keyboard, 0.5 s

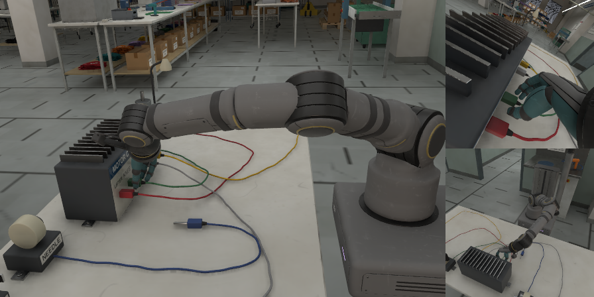R -204 417 793, -31 95 8, 26 0 96, 28, tips 12 19 105, 18 61 105, 4 59 105. Base. Camera 477, -2 40 92, 100 4 0

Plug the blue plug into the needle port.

> d16 r17 s6
